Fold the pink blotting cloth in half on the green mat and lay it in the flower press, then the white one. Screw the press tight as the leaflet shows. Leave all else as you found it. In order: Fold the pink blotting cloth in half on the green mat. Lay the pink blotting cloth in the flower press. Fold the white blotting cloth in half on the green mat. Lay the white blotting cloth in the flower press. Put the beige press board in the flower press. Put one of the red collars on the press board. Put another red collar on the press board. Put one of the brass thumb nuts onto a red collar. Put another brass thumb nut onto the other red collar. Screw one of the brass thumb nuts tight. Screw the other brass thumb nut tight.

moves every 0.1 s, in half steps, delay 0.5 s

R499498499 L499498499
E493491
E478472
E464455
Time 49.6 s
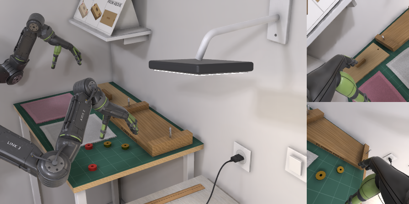C523 R466675585500600499591500542096t515488623i521606624m504606625r487607622l472604602e426664509 L400642689501600500409501458096t515512623i521394624m504394625r487393622l472396602e333653694

E463453
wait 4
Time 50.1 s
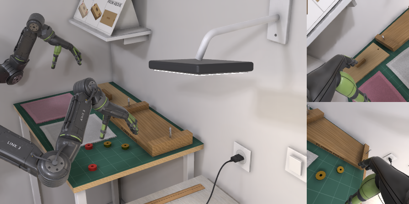C523 R466675585500600499591500542096t515488623i521606624m504606625r487607622l472604602e426664509 L400642689501600500409501458096t515512623i521394624m504394625r487393622l472396602e333653694

hold
hold
hold
hold
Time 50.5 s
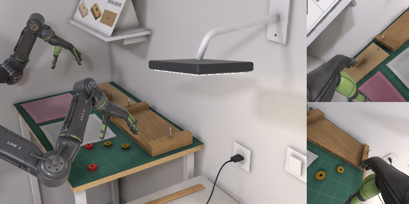C523 R466675585500600499591500542096t515488623i521606624m504606625r487607622l472604602e426664509 L400642689501600500409501458096t515512623i521394624m504394625r487393622l472396602e333653694

Li499500500m500513500r500505501
Li496500500m500539491r500528499l501515506
Li495500500m501557468r501560478l505546502
Li495500500m502547453r502559452l507563478
Lm502524459r504535447l506548454
Ll503520458
Ll501502479
Lr500500498l500499493
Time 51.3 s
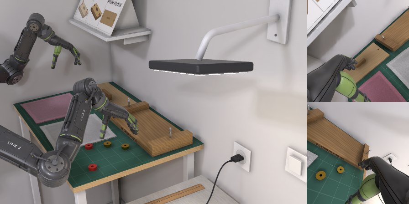C523 R466675585500600499591500542096t515488623i521606624m504606625r487607622l472604602e426664509 L400642689501600500409501458083t515512623i518394624m504433615r486425619l473414609e333653695

Lr500500499l500499497
Ri499500500m500495500r500499500 Ll500499497
Ri497500500m500471496r500482501l500495503
Ri495500500m501446477r501452490l503467506 Ll501500499
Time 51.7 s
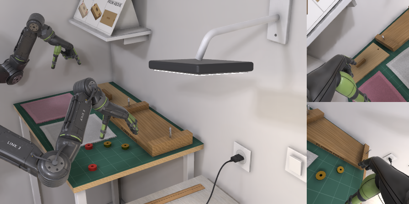C523 R466675585500600499591500542096t515488623i521606624m504606625r487607622l472604602e426664509 L400642689501600500409501458071t515512623i515395624m506457575r490460567l478462563e333653695

Ri495500500m502447460r502437461l507440489
Rm502468455r502455449l507442460
Rm501489470r502481459l502469454
Rr501497482l500494469
Rr500500496l501501489
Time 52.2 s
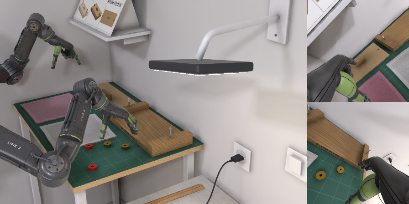C523 R466675585500600499591500542094t515488623i519606624m504588624r487596623l472601604e426664509 L400642689501600500409501458071t515512623i515395624m506457575r490460566l478461560e333653694

Rr500500495l501500496
Rr500501496 B499498504
Rr500500498 B497493516
Rr500500499 B493484533
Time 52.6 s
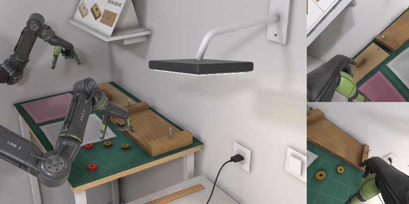C523 R466675585500600499591500542072t515488623i515605624m506544576r490540572l478538567e426664509 L400642689501600500409501458071t515512623i515395624m506457575r490460566l479461559e333653694

B489476549
B487471560
B487469565
B487469564
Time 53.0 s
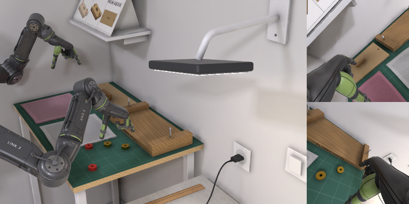C523 R466675586500600499590500543072t515488623i515605624m506544575r490540567l479539560e427664510 L399643690501600500410501457071t515512623i515395624m506457575r490460566l479461559e331653693

B489474555
B492481541
B495489524
hold
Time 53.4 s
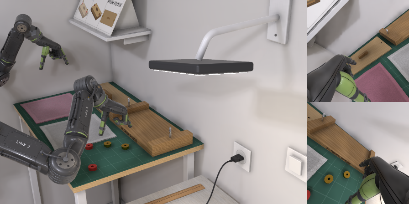C523 R463675593500600499584500554072t515488623i515605624m506544575r490540566l479539560e434664513 L384642688501600500416501446071t515512623i515395624m506457575r490460566l479461559e317653685

hold
hold
hold
hold
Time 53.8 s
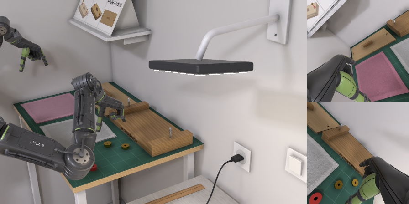C523 R457675604500600500573500568072t515488623i515605624m506544575r490540566l479539560e443664521 L363642683501600500427501432071t515512623i515395624m506457575r490460566l479461559e297653668

hold
hold
hold
hold
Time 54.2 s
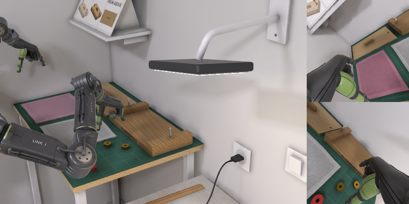C523 R457675605500600499573500568072t515488623i515605624m506544575r490540566l479539560e443664521 L363643684501600500427500432071t515512623i515395624m506457575r490460566l479461559e297653668

hold
hold
hold
hold
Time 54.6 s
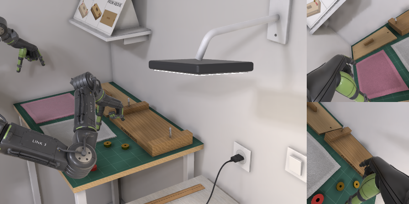C523 R457675604500600499573500568072t515488623i515605624m506544575r490540566l479539560e443664520 L362642684501600500427501432071t515512623i515395624m506457575r490460566l479461559e297653668

hold
R484500513504502502500t500509502i500485502 L501506504t500491502i500515502
R468500531507502505500t500512502i500483502 L500516513501502502500t500488502i500517502e482500499
R452502552509502508500t500512501i500485501 L500528523503504503500t500488501i500515501e464494501
R439504568513504510500t500511500i500489500 L501534530505506503500t500489500i500511500e459492500
R431506577514506511500t500509500i500489500 L502540534505506503500t500491500i500511500e460494499
R428506579516506513500t500510500i500496500 L502540534504506502500t500490500i500504500
R426504580517506512500t500510500i500496500 L504540533504504502500t500490500i500504500
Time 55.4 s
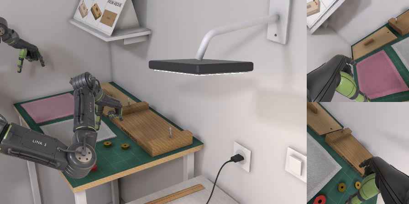C523 R455675607499600501574500568063t515492624i515597625m506544575r490540566l479539560e442664521 L363643684501600500427501432063t515508624i515403625m506457575r490460566l479461559e297654668

R428506579517506512500t500500499i500497500 L505540532505504503500t500500499i500503500
R428506579517506512500t500508499i501486498m500500498r500501498l500501498e469504556 L504542533505506503500t500492499i501514498m500500498r500500498l500500499
R428506579517506515500t500503500i500499500m501500500r500501500l500501500e475494551 L504542533505506503500t500497500i500501500m500499500r500501500l500500501
R429504578516506513500e466496553 L504540533505506503500r500500501l500500501
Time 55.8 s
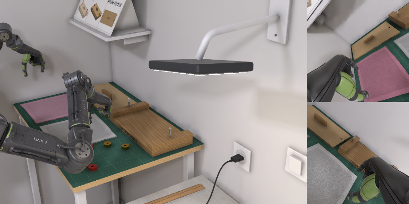C523 R439676624490599512576500565040t515507625i515581626m506544574r490540566l479539560e436668537 L363653693497600504424500436039t515493625i515419626m506457575r490460566l479461559e288652668

R428506579517506512500m500500501r500500501l500500501e453506556 L506540533505506503500m500500501r500500501l500500501
R428506579517506512500e446508554 L506542533505506503500i500498500e507520492
R426508578516506513500e448504553 L505540532505506503500e509520492
R425504579519506513500e461484550 L505538532505506503500
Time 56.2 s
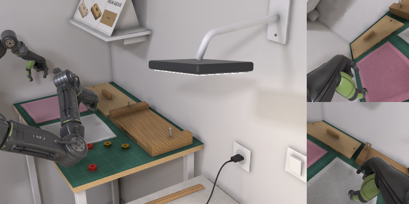C523 R423678643482595524579499561028t515515624i516572625m506544573r490541565l478539559e429670549 L364662701495600507421500439028t515485624i516428625m506457573r490460565l479461559e286655666

R426506578517506512500e475468546 L504538530505504503500
R437508569514506511500e482462541 L503536526505504503500
R447514556513504510500e482468535 L502538522504504502500
R467522535511502507500e491478520 L503540516
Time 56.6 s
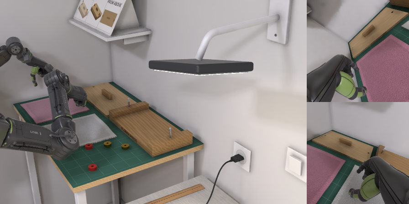C523 R407679661475590536582500558031t515515625i515578626m506544574r490541566l478540560e418670561 L365671709493599510418500442031t515485625i515422626m506456574r490460566l478461560e287659665

R486526514e501486507 L501538507503502500500
R498518501e503492503 L500522500
hold
L500496497
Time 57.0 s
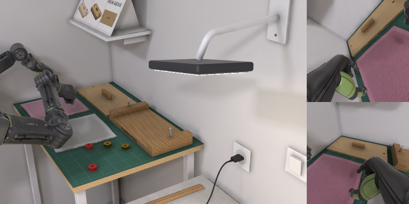C523 R394681675470584545584500555031t515515625i515578626m506544574r490541566l478540560e415665568 L366679715491599513417500445031t515485625i515422625m506457574r490460566l478461560e288660665

hold
L500496497
hold
R501496494 L501494494
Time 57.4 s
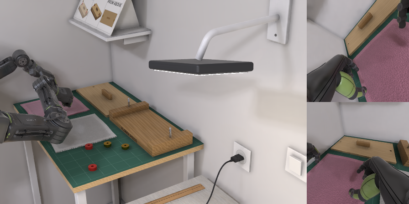C523 R391686679469582548584500555031t515515625i515578626m506544574r490541566l478540560e414662571 L366686717490598515416500446031t515485625i515422625m506457574r490460566l478461560e287663663

L501492494
R501496494
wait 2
R499508498e501494504 L500510497
R499522498500502500500e505488503 L500522497
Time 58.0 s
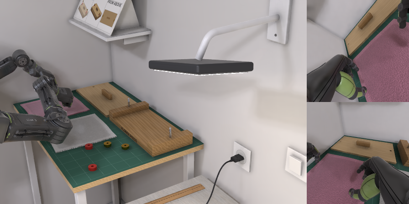C523 R391686679469582548584500555031t515515625i515578626m506544574r490541566l478540560e414662571 L366686717491598515416500446031t515485625i515422625m506457574r490460566l478461560e287663663

R500532497e508486504 L500532497
R500532497e507488502 L500534497
R500530497498500501500e503492503 L500532497500498500500
R500524497e500496503 L500524497
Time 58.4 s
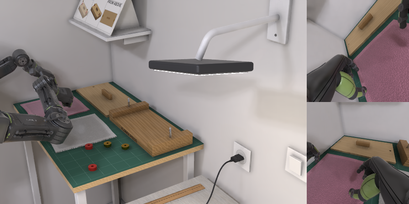C523 R391686679469582548584500555031t515515625i515578626m506544574r490541566l478540560e415661571 L366686717491598515416500446031t515485625i515422625m506457574r490460566l478461560e287663663

R500512497 L499514496
R499502496
hold
hold
